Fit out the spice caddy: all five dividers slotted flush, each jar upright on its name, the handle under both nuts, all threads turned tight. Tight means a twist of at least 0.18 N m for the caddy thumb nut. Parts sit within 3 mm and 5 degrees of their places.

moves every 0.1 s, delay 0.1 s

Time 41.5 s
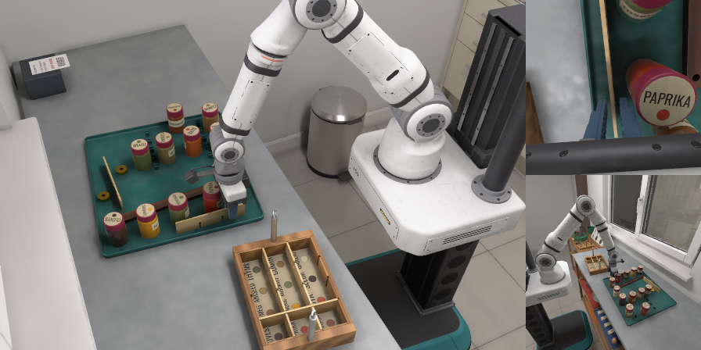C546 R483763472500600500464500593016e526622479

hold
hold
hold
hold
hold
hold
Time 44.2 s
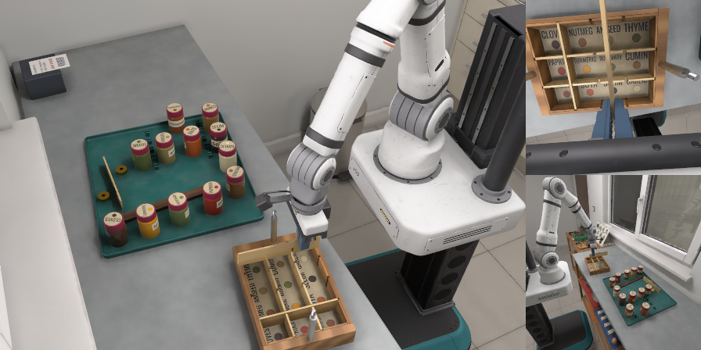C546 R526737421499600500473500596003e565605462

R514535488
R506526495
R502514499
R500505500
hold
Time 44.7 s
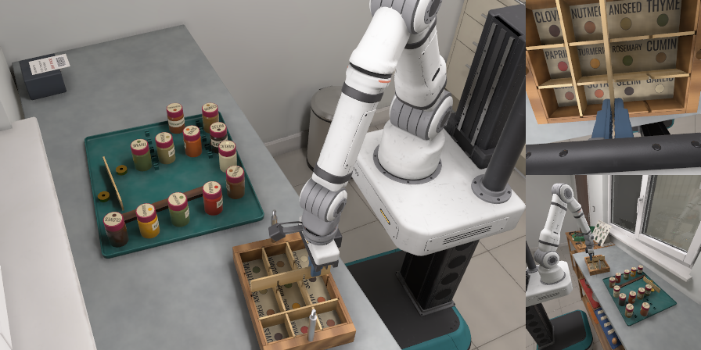C546 R530748417500600499473501596003e560609454

hold
R500503500
R500506500
R500508501
R500507501
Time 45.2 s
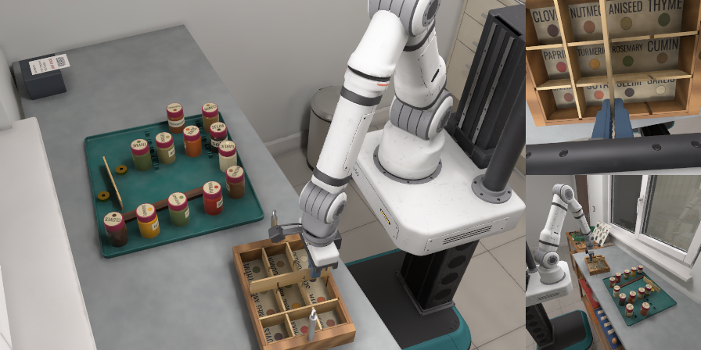C546 R530751418500600499473501596003e559611452

R501507500
R501507500
R500509500
R500510500
R500511500
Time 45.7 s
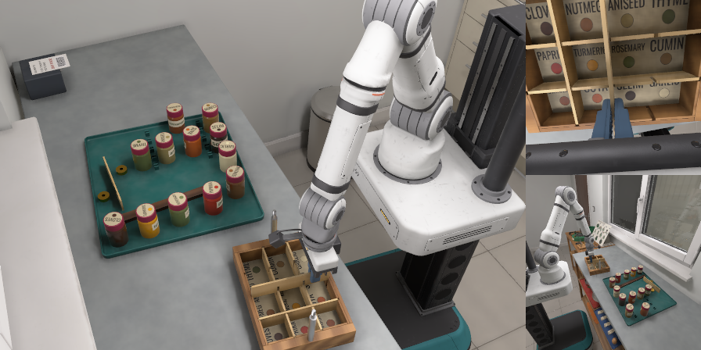C546 R530755418500600499474501596003e557613449

R500512500
R500511500
R500511500
R500511500
R500509500
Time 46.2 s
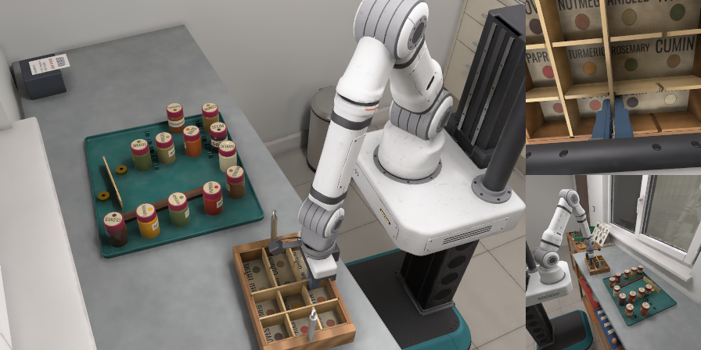C546 R530762418500600500473501596003e553617445

R500505500
hold
hold
R500503500500500500513
hold
hold
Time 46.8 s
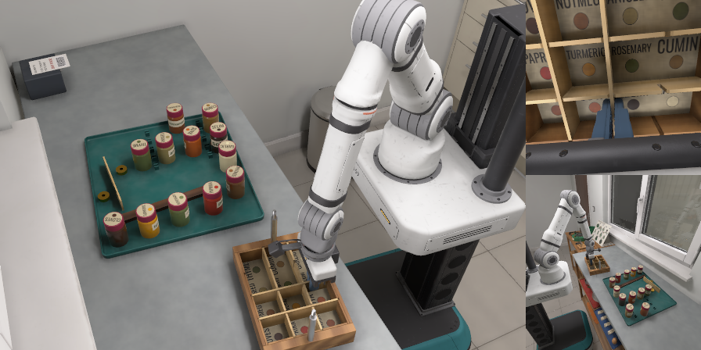C546 R530762418500600499473501596005e553617444

hold
hold
hold
R500493500
R500481500
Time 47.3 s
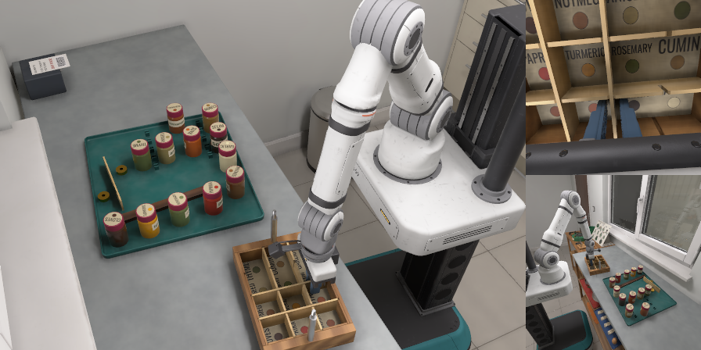C546 R530762417500600499473501596016e553617445

R493472505500503500500
R480469512500507500500
R466473518500511500500
R458480522501513500500
R454487523501514500500
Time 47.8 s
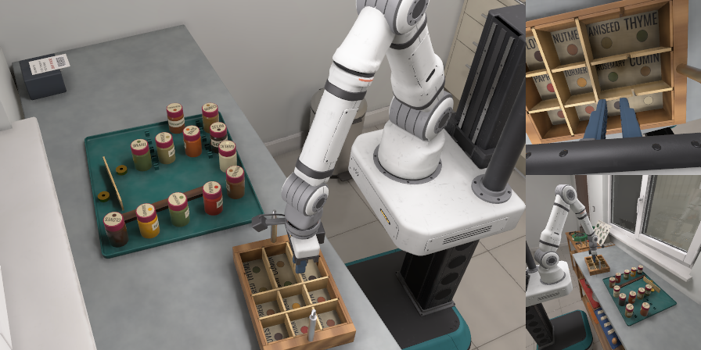C546 R517748425500600499488501599016e554610457

R453490523500515500500
R453492524500516501512
R453493525501516501500
R452494524501515500514
R451494524500515500500
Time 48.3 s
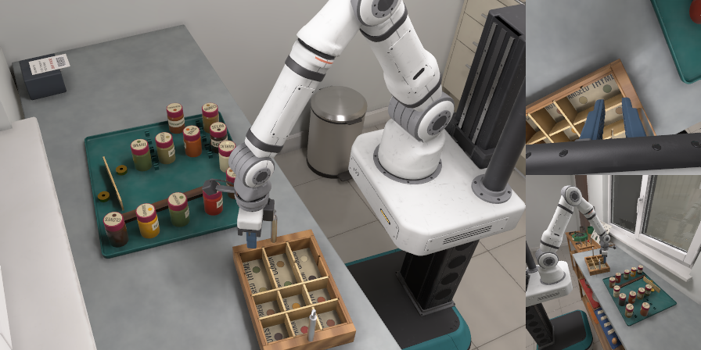C546 R492743438501600500516500599030e544613466

R452495524500515501500
R453495524501515501500
R453496524501515501500
R453496525500516500500
R453496526500516500500
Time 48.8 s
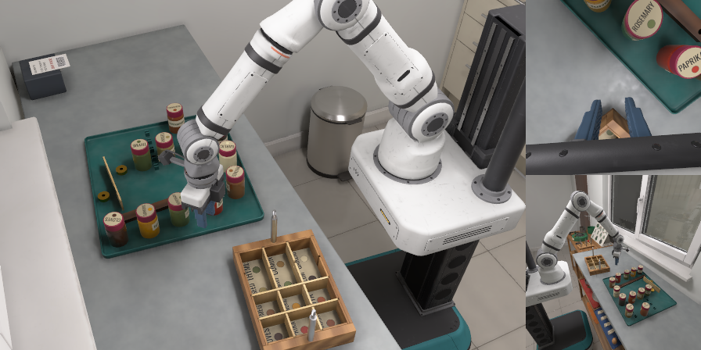C546 R466741451500600499544500590030e531619472

R453496527500515501500
R454497527500515501500
R455497528500515500500
R455498529501515500500
R456498530501515501500
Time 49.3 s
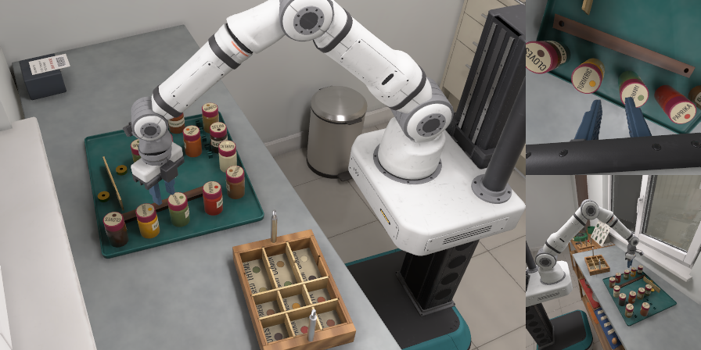C546 R441739467501600499568500574030e518630479

R457498531500516501500
R457497533500516501500
R458498534500515501500
R460499534500515500500
R466499530500513500500
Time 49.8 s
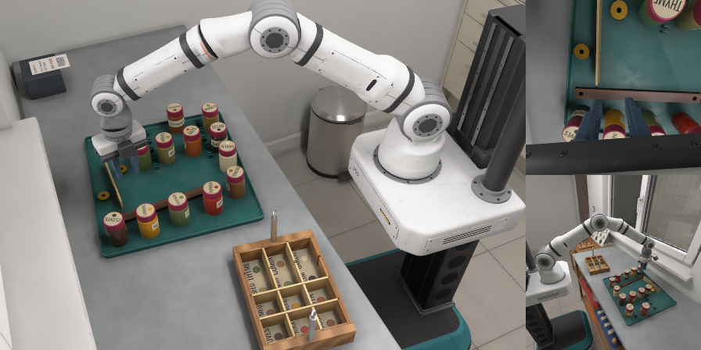C546 R418738485500600499586500551030e505646488

R475499523501510501500
R485499514501506501500
R494499506
hold
hold
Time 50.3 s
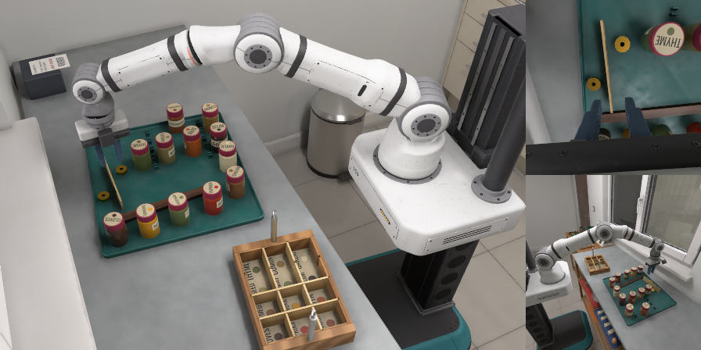C546 R411738492500600500591500542030e501655491

hold
hold
R496509504500500500486
R492520508
R490534512
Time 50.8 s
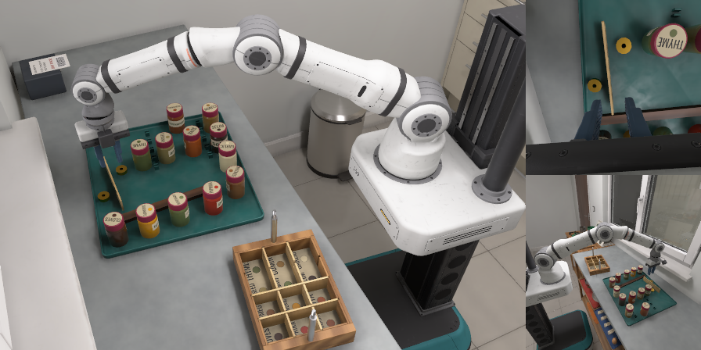C546 R410740493500600500591500542029e500656491

R490541511
R494540507
R498534503
R500525501
R500516500
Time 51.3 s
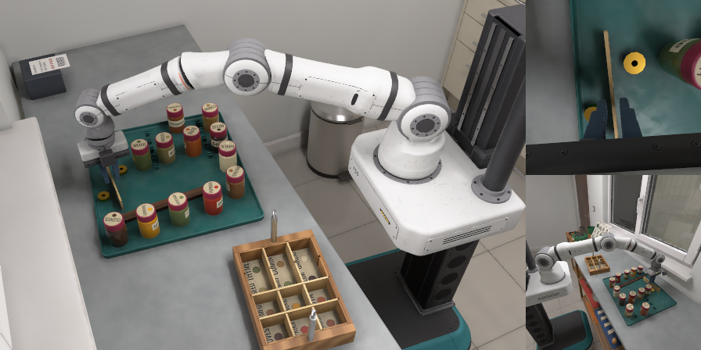C546 R407761496500600500591500542016e494672494

R500507500
R500502500
hold
R500500500500500500484
hold
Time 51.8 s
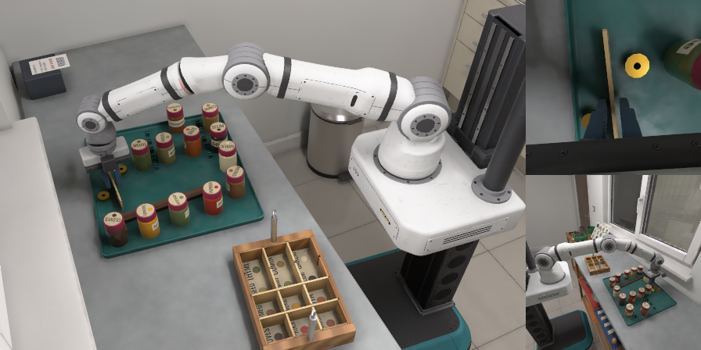C546 R406763496500600500591500542015e494673494

hold
hold
hold
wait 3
R500487500
R501473500
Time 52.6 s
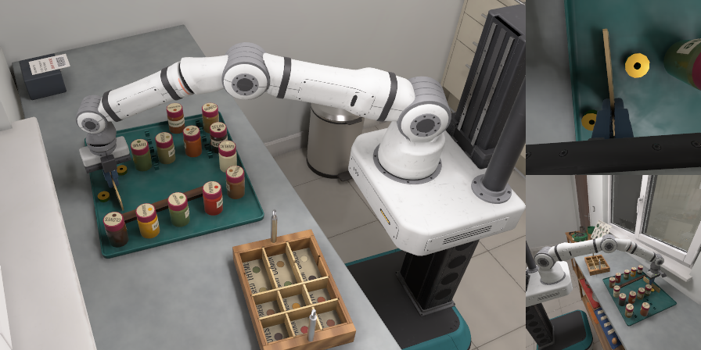C546 R406763496500600500591500542003e494673494

R503460499500499500500
R506454496500498500500
R516456488500494500500
R529464480500489500500
R537475474500486500500
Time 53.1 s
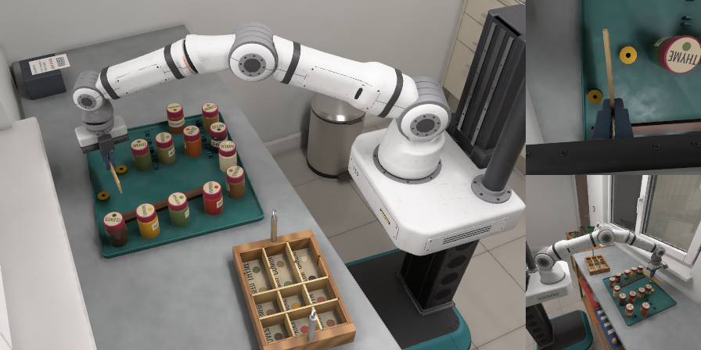C546 R410743494499600500589501546003e499658492

R540483470500484499500
R542491469500484499500
R543494468500483499500
R543497469499483499500
R542500469499484499500
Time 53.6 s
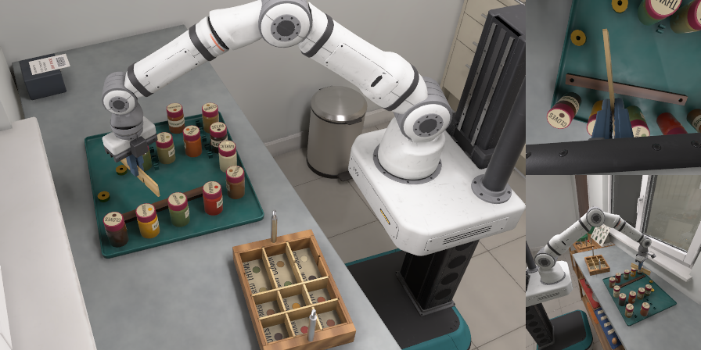C546 R433735476499600500569500572003e517631483

R542502468500484499500
R543503468500483500500
R543504469500483500500
R543505470500484500500
R543506471500484499500
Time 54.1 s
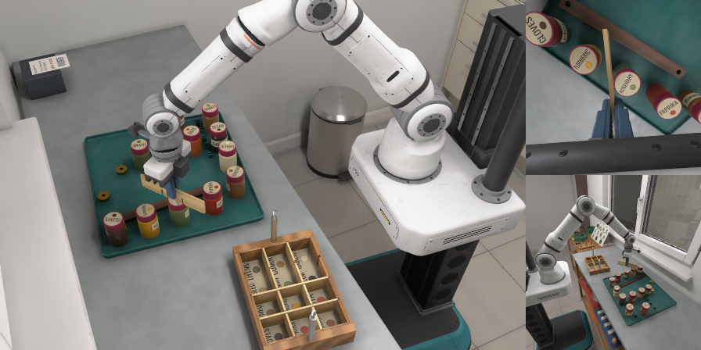C546 R456736459499600500544500590003e529620475

R544506471500483499500
R544507472499483499500
R544508473499484500500
R545509474500484500500
R546509475500484500500
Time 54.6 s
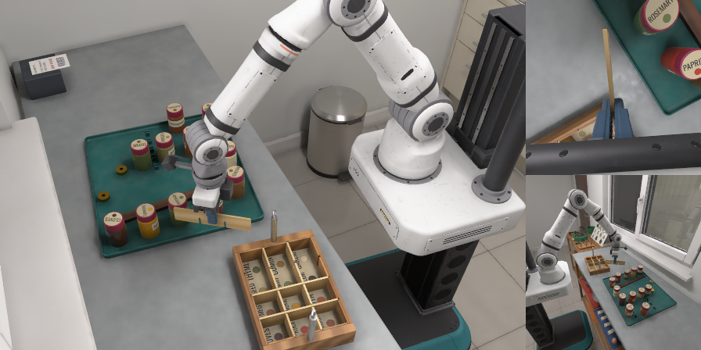C546 R480741444499600500514500599003e540614468

R546510477500484499500
R546510479500484499500
R547510480499484499500
R546510482499485500500
R536508487500488500500
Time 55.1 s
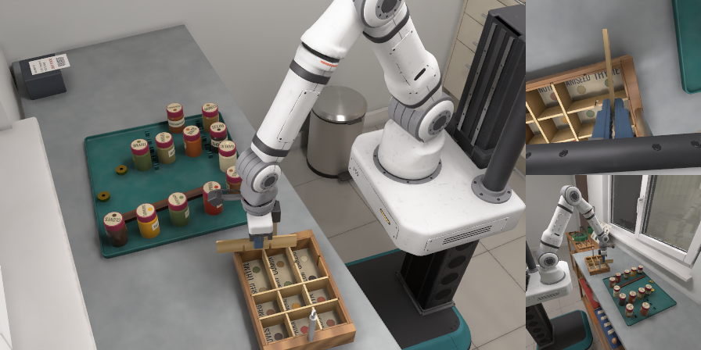C546 R505746431500600500484500599003e550611461

R525506492500491499500
R513503496
hold
hold
hold
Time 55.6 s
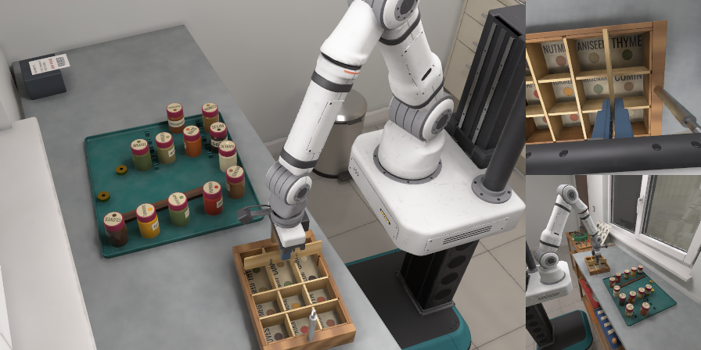C546 R514748428500600500474500596003e552611459

R499503500
R499506500
R499507500
R500507500
R501507500
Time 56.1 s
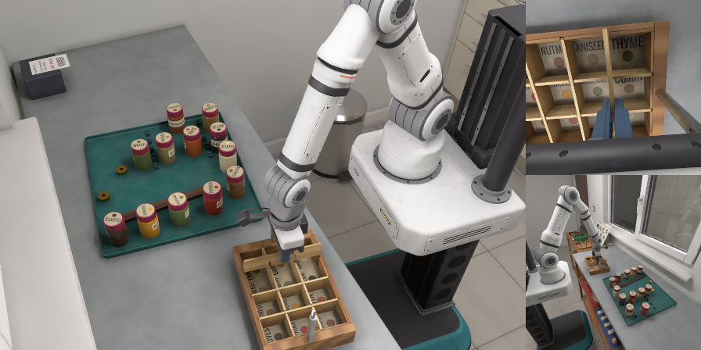C546 R514751428500600500474500597003e550612457

R500507500
R500508500
R500510500
R500512500
R500512500
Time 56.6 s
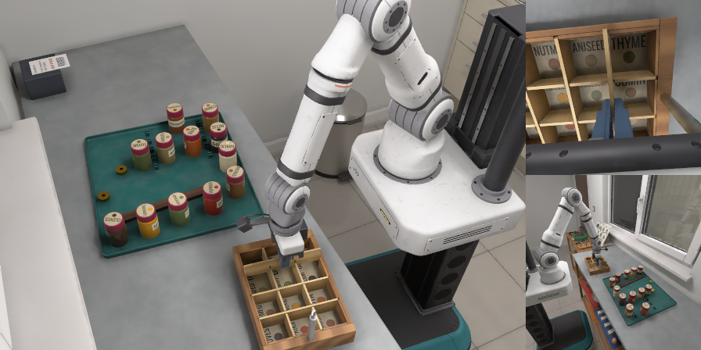C546 R514757428500600500474500597003e547615455

R500511500
R500511500
R501511500
R500509500
R500505500
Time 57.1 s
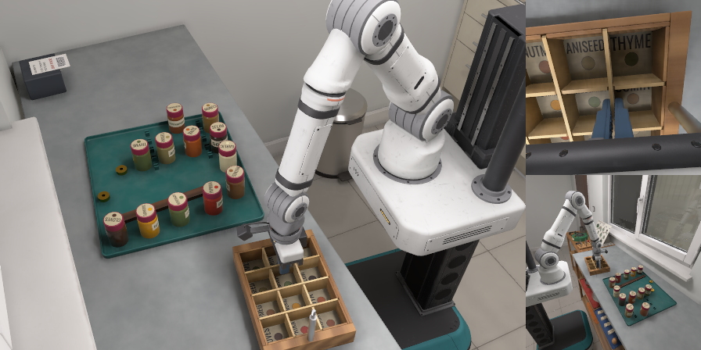C546 R514762428500600500474500597003e543619452

hold
hold
R500502500500500500513
hold
hold
hold
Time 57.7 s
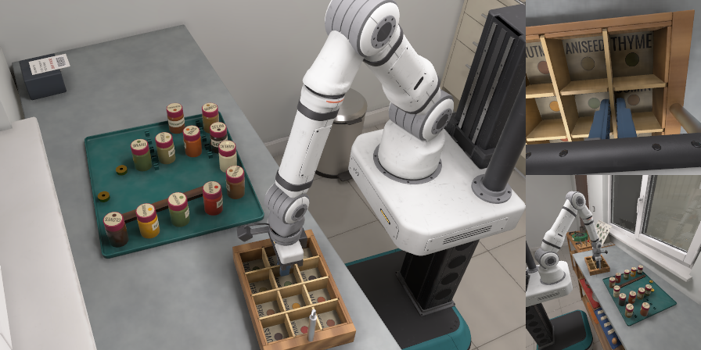C546 R514763428500600500474500596013e543619451

R500492500
R500480500
R497467502500499500500
R491456505500497500500
R480456511500495500500
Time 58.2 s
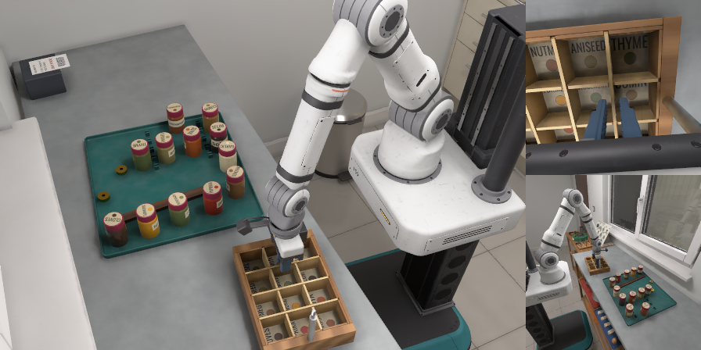C546 R513753429500600499472501596016e550612459

R469465519500491500500
R462477527501489500540
R460486534501487500540
R463493539500487500540
R466497543500487500540
